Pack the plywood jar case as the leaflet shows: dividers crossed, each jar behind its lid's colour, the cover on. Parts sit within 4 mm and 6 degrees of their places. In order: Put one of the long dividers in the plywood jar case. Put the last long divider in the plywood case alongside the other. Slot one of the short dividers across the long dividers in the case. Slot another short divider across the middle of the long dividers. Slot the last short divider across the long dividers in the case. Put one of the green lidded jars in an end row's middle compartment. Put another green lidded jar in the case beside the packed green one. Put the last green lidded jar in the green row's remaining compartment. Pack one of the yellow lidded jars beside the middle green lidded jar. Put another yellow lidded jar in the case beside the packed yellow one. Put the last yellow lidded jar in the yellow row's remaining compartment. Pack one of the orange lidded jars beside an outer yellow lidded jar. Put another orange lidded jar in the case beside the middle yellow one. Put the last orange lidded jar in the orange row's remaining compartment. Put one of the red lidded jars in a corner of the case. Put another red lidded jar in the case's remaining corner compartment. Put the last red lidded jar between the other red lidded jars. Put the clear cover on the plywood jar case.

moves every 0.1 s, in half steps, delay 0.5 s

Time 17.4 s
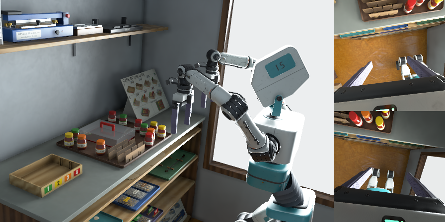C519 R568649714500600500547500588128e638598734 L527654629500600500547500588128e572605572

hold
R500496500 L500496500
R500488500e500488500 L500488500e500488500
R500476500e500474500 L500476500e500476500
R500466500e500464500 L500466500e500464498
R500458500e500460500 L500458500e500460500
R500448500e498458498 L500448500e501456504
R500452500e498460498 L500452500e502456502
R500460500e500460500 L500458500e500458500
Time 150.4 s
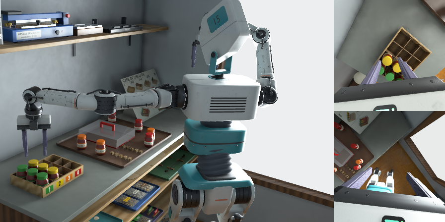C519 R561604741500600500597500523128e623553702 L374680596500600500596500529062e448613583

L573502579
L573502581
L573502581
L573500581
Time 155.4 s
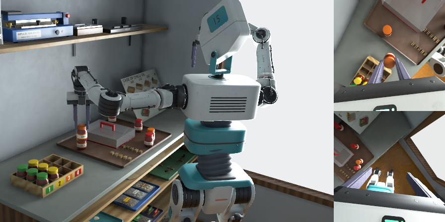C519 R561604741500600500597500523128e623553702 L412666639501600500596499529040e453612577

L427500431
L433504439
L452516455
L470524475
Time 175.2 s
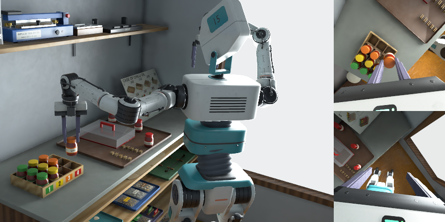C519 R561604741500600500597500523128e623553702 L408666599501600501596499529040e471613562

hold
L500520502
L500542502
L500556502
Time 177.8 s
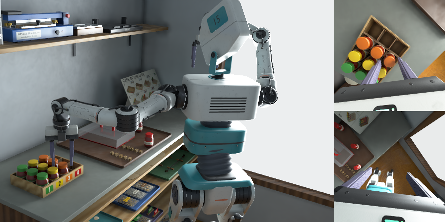C519 R561604741500600500597500523128e623553702 L402690591500600500596500529062e471621562

L559502588e489506506
L561502588e479506512
L561500590e472504517
L559500588e465500521
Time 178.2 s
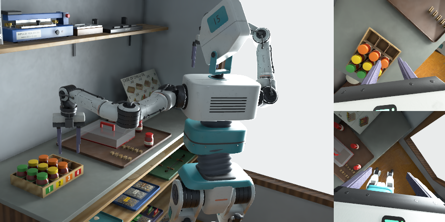C519 R561604741500600500597500523128e623553702 L409678602500600500596500529062e472617562

L559500588e457498532
L559500588e449500540
L559500588e445500546
L559502588e439498557
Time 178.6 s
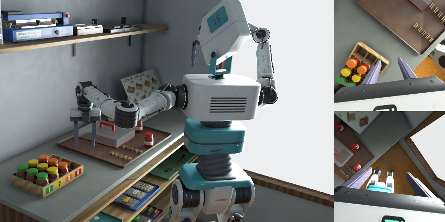C519 R561604741500600500597500523128e623553702 L420678618499600499596501529062e470617563

L561500588e439498567
L561500588e437498577
L562500585e441498586
L567502581e446498593
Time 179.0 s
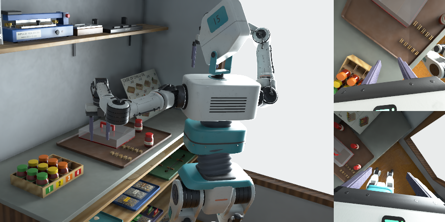C519 R561604741500600500597500523128e623553702 L435678640499600499596501529062e460617570

L574500577e452498600
L579500570
L585500563
L588500557
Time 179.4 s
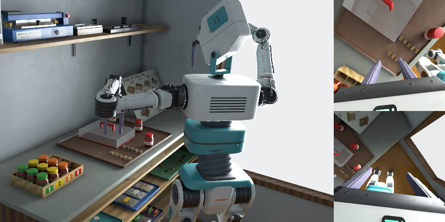C519 R561604741500600500597500523128e623553702 L448678659500600499596501529062e446616585

L592500550
L593502542
L577510531
L552522517
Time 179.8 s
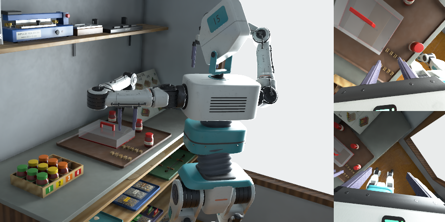C519 R561604741500600500597500523128e623553702 L462678674499600499596501529062e435616607

L525524507
L508512502
hold
hold
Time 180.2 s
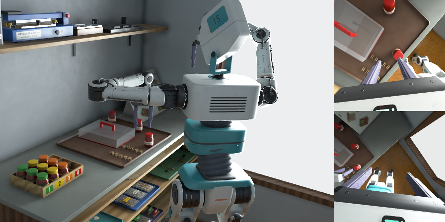C519 R561604741500600500597500523128e623553702 L484679687499600499596501529062e432616634

L497484514
L492466527
L487450540e506480522
L487444544e506478528
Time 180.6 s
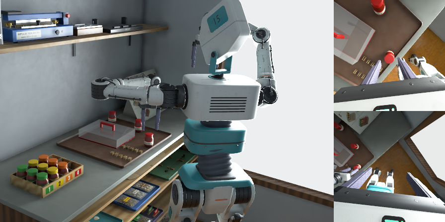C519 R561604741500600500597500523128e623553702 L491683689500600500596500529062e433618642

L488454536e505484524
L493472523e505486515
L498486512e502496509
Le500502502
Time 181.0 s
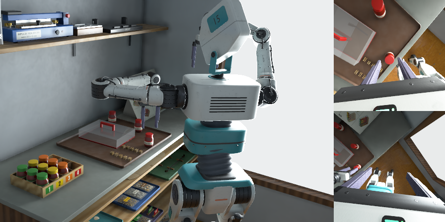C519 R561604741500600500597500523128e623553702 L490679692500600500596500529062e433617644

hold
hold
L503518486
L508534473
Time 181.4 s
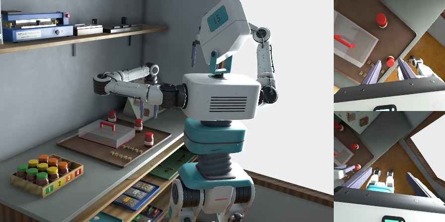C519 R561604741500600500597500523128e623553702 L488669700500600500596500529062e434613648

L512550462
L513556456
L510546463
L507528477
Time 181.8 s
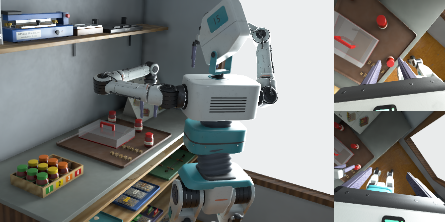C519 R561604741500600500597500523128e623553702 L488669700500600500596500529062e434613649

L504514489
hold
hold
hold
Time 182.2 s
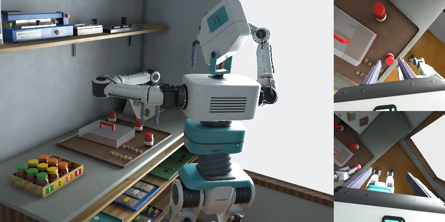C519 R561604741500600500597500523128e623553702 L490679693500600500596500529062e433616644

L500522500
L498544502
L498548500
L500536500
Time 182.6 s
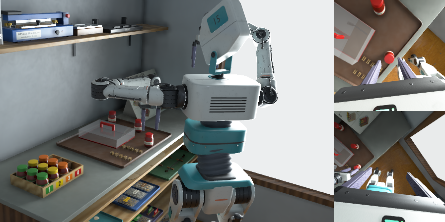C519 R561604741500600500597500523128e623553702 L491683690500600500596500529062e433617642

L500520500
hold
hold
L500500500500500500460
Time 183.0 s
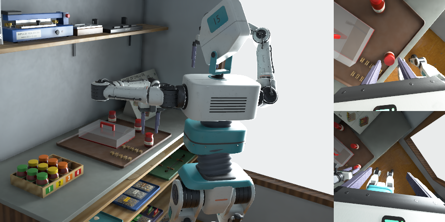C519 R561604741500600500597500523128e623553702 L491689690500600500596500529062e433619642

L500500500500500500460
L500500500500500500460
hold
L500500500500500500460
L500500500500500500460
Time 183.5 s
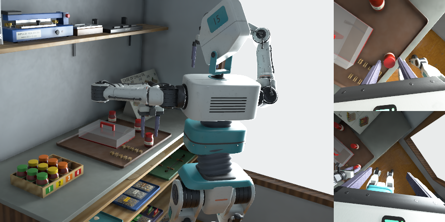C519 R561604741500600500597500523128e623553702 L491692690500600500596500529062e433621642

hold
hold
L500476500
L500450500
L498422500e498470502
